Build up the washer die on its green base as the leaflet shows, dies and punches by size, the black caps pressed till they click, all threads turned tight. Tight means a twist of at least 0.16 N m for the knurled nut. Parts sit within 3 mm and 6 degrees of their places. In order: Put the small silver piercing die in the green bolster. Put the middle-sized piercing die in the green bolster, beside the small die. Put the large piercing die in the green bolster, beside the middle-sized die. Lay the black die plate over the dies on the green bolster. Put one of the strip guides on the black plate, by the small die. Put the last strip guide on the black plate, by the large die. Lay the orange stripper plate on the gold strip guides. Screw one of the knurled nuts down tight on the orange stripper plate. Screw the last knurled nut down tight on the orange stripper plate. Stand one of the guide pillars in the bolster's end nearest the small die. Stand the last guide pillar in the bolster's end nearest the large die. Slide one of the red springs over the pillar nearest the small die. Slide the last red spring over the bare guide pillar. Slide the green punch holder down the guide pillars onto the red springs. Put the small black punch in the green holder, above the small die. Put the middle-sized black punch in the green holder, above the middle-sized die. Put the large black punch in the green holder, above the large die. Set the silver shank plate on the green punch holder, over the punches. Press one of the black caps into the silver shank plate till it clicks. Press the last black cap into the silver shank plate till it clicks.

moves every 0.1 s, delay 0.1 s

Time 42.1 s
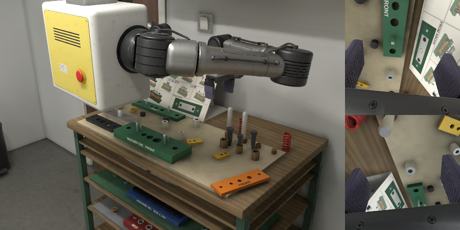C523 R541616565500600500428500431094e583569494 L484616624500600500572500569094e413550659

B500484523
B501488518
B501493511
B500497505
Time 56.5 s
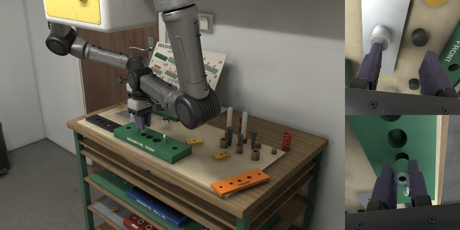C523 R471640549500600500431500427019e516594481 L462644606499600501568500573051e385573615

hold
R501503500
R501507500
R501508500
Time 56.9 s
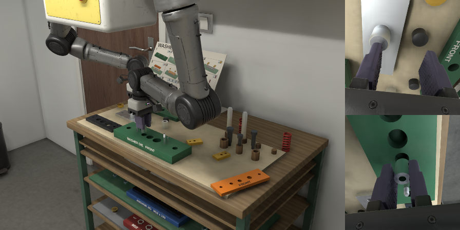C523 R471641549500600500431500427019e516594481 L462644606499600501568500573051e385573615

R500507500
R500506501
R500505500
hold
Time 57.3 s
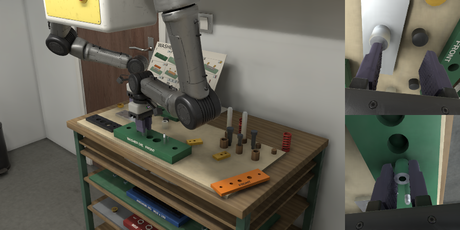C523 R471644550500600500431500427019e515594481 L462644606499600501568500573051e385573615

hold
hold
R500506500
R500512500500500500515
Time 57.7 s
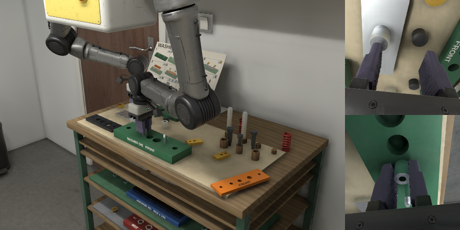C523 R471645549500600500431500427019e515594481 L462644606499600501568500573051e385573615

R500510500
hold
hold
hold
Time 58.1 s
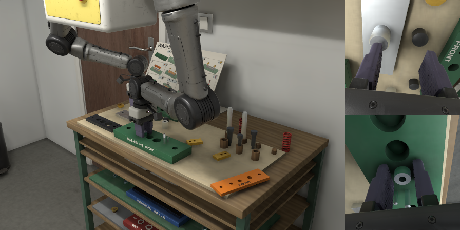C523 R471648549500600501431500427034e515594481 L462644606499600501568500573051e385573615

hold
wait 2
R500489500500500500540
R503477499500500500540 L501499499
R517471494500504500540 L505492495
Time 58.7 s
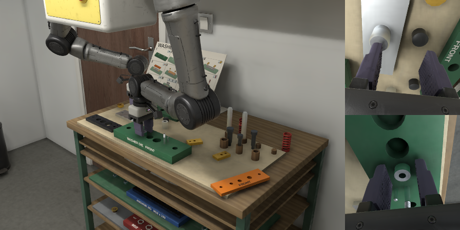C523 R471644549500600501431500427039e516594480 L462644605499600501568500573051e385573615

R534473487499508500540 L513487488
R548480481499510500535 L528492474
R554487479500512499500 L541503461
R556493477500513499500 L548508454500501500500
